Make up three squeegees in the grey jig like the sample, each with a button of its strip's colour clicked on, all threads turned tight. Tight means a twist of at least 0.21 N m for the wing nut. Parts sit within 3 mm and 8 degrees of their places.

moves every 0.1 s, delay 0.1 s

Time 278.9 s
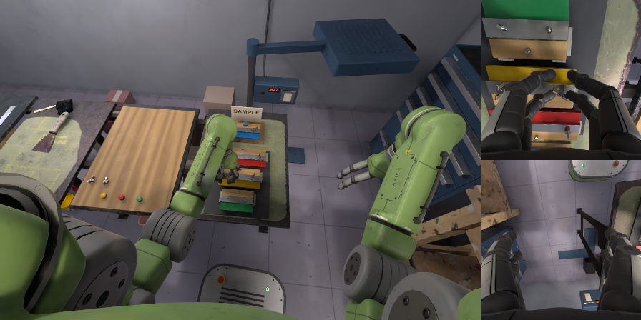C558 R597642319500600500401500517126t518426647i518574647m482574647r482426647e563605255 L489679345498599490402500520015t518516647i518484647m482484647r482516647e465620279

L493499504500563500500m500501500r500497499
L495499505500554500500
L499497500501513500500
L502495495501468500500m500502499
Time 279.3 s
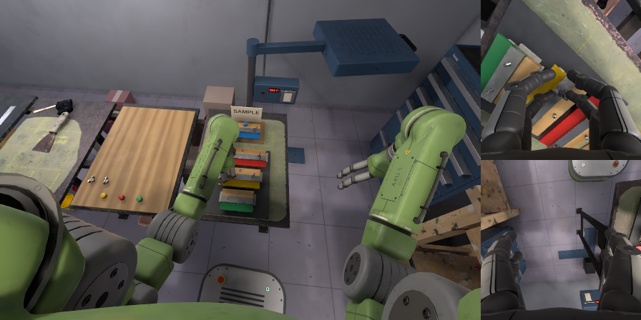C558 R597642319500600500401500517126t518426647i518574647m482574647r482426647e563605255 L486679347491599494451501587015t518516647i518484647m482484647r482516647e465624279

L505494493500443500500m500501499r500498499
L506493494500437500500
L508493496500437500500m500499500r500501500
L508494498500437500500e499490501
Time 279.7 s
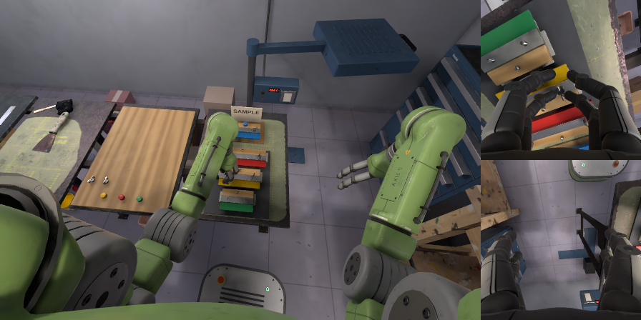C558 R597642319500600500401500517126t518426647i518574647m482574647r482426647e563605255 L488677346496599491409500541015t518516647i518484647m482485646r482514646e465619279

L508495500499437500500e499493501
L507496502500437499500
L506498504500438500500
L505499505500437500500
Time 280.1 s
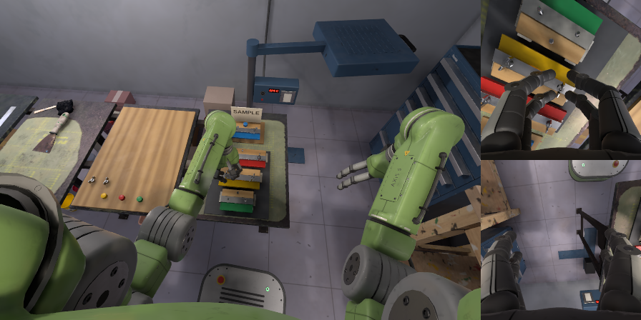C558 R597643319500600500401500517126t518426647i518574647m482574647r482426647e563605255 L491676346505599491411500455015t518516647i518484647m482485646r482515646e464616278

L505499506500437500500
L503499507501438500500
L501500507501438500500
L499499507501437500500
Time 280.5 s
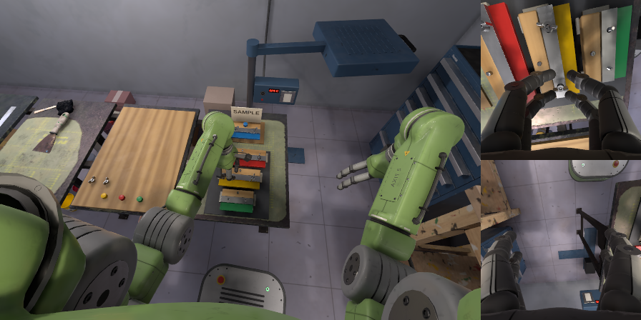C558 R597643319500600500401500517126t518426647i518574647m482574647r482426647e563606255 L494676349510599498480500402015t518516647i518484647m482485646r482515646e464613277

L496499507500438500500
L495499506500442500500
L497500503501463500500
L499500501501485500500
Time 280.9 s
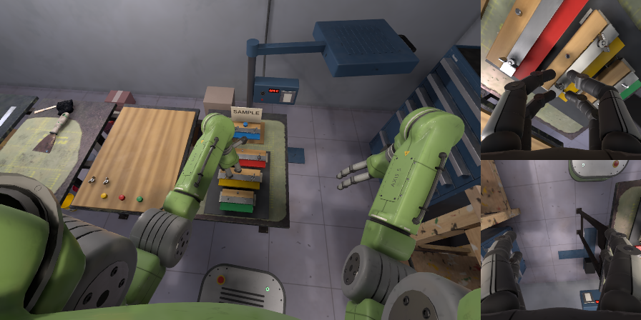C558 R597643319500600500401500517126t518426647i518574647m482574647r482426647e563606255 L493676352508600506563500422015t518516647i518484647m482485646r482515646e463611275

hold
hold
L499507499
L500514498500504500500
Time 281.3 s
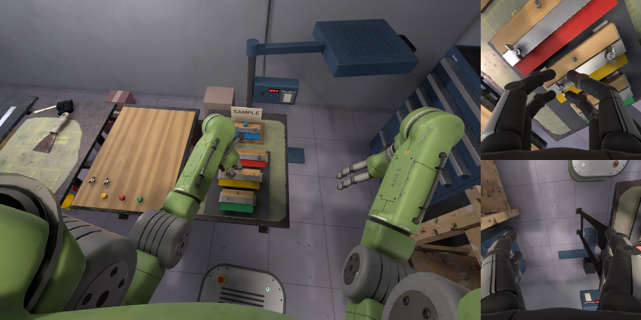C558 R597643319500600500401500517126t518426647i518574647m482574647r482426647e563606255 L492676353507599508573500431015t518516647i518484647m482485646r482515646e463610275

L501512496500525500500
L503504494500548499500e500509502
L503500492500560499500e500508503
L501500490500562500500e501506504
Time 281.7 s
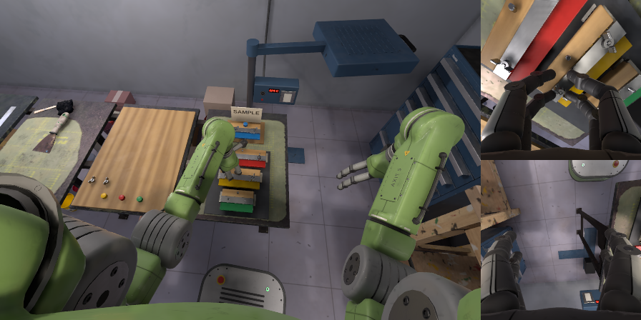C558 R597642319500600500401500517126t518426647i518574647m482574647r482426647e563605255 L493679351509599505545500411015t518516647i518484647m482485646r482516646e463613275

Re500499501 L499499491500563500500e501505505
L497500491500563500500
L495500492500563500500
L494499493500563500500
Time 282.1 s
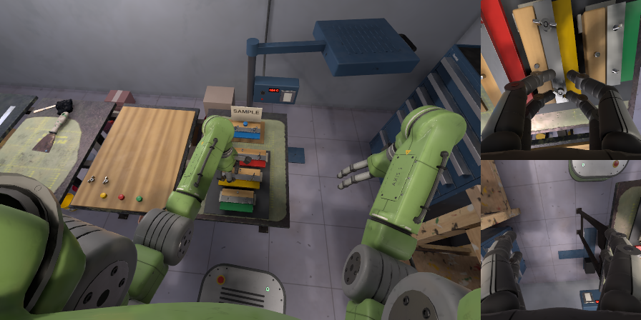C558 R597642319500600500401500517126t518426647i518574647m482574647r482426647e563605255 L493679348510599496459500409015t518516647i518484647m482484646r482516647e464615277

L493499494500562500500r500499500
L492500496500563500500m500501500
L491500498500563500500
L491499499500562500500m500501501r500499500
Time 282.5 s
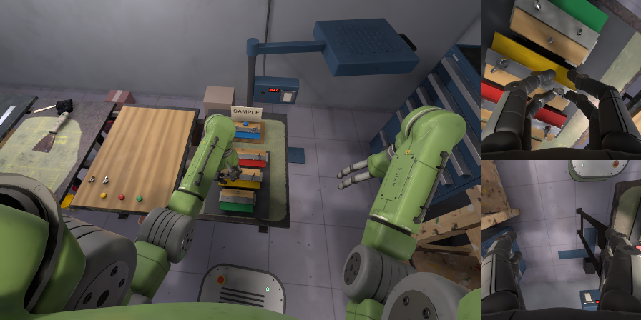C558 R597642319500600500401500517126t518426647i518574647m482574647r482426647e563605255 L490679345503599490403500475015t518516647i518484647m482484646r482516647e464617278

L492499501500562501500
L492500503500563501500m500502500
Re500499501 L493500505500563500500e501514500
L495499504500554500500e501513499
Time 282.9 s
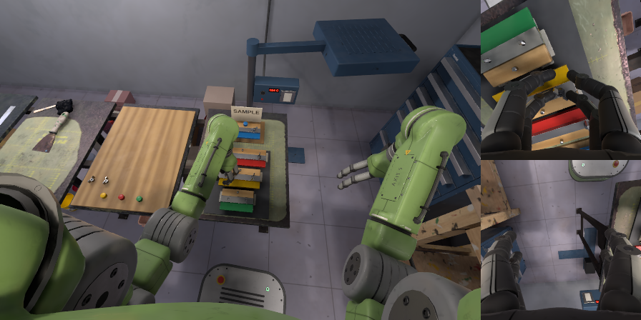C558 R597642319500600500401500517126t518426647i518574647m482574647r482426647e563605255 L487679346494599492420500560015t518516647i518484647m482484647r482516647e465620278

L499497500500513500500e501503500
L502495495500467500500r500498499
L505494494500443500500m500501499
L506494494500438500500
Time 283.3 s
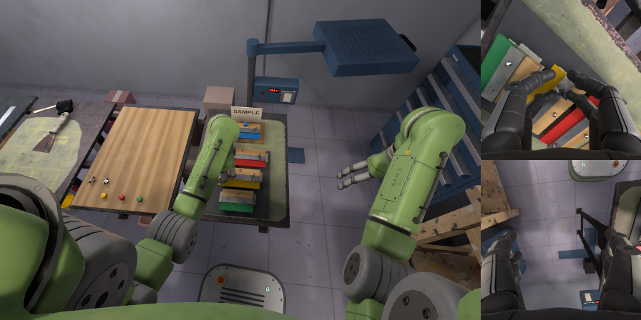C558 R597643319500600500401500517126t518426647i518574647m482574647r482426647e563605255 L486679347492599493436500576015t518516647i518484647m482485647r482516647e465623278

L508493496500438500500m500499500r500501500
L508494498500437500500
L508495500500437500500
L507496502500437500500
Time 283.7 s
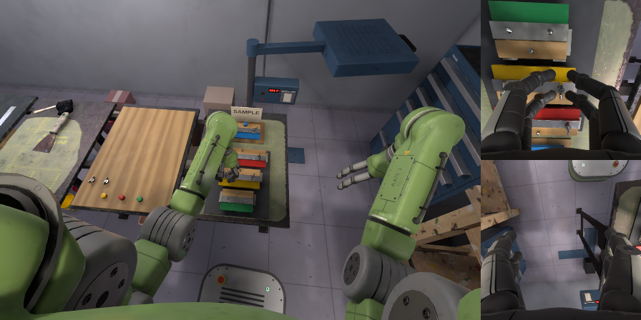C558 R597643319500600500401500517126t518426647i518574647m482574647r482426647e563605255 L490676345500599490400500498015t518516647i518484647m482485647r482515646e465617279

L506497503500438500500e498495498
L505499505500438499500
L504499506501437499500
L503500507500437500500
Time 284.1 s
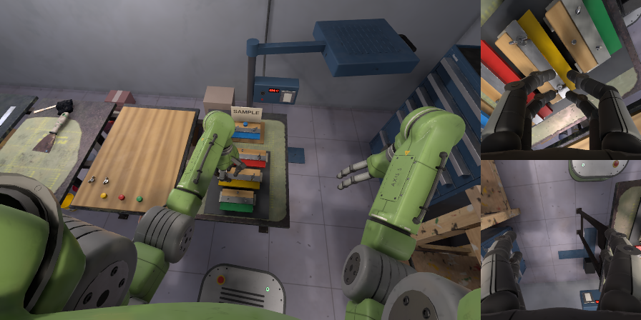C558 R597642319500600500401500517126t518426647i518574647m482574647r482426647e563605255 L493675347508599493439500421015t518516647i518484647m482485647r482516646e464614277

L501499507500438500500
L499499508500438500500
L497499507501437500500e499499496
L496500506501442500500e500504496
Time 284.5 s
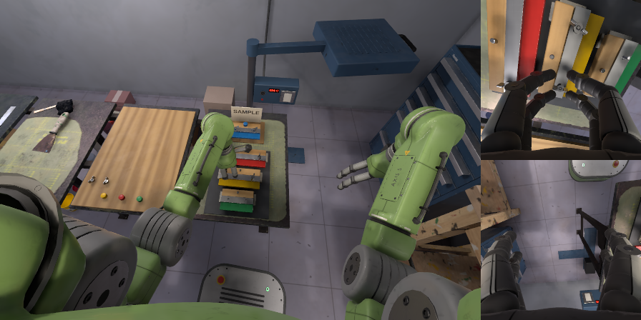C558 R597642319500600500401500517126t518426647i518574647m482574647r482426647e563605255 L494675351510599502525499403015t518516647i518484647m482485647r482516646e463611276

L497499503501463500500e500504498
L498499501500485500500
hold
hold
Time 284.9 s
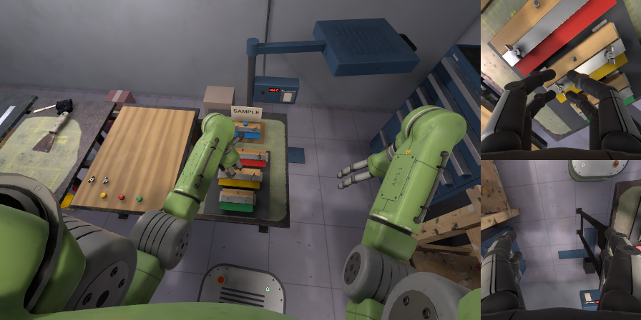C558 R597642319500600500401500517126t518426647i518574647m482574647r482426647e563605255 L492675353507599508572500431015t518516647i518484647m482485647r482516646e463611275

L500508499
L500515498500505500500
L502512495500525500500
L503504494501548500500
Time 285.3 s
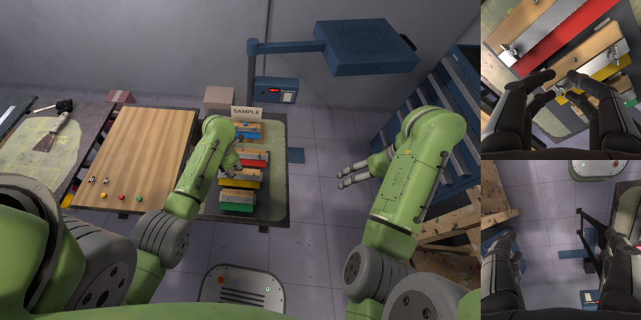C558 R597642319500600500401500517126t518426647i518574647m482574647r482426647e563605255 L493678352507600507571500430015t518516647i518484647m482485647r482516646e463612275

L503500492500560500500
L501499491500562500500
L499500491500562500500r500499500
L497500491500562500500
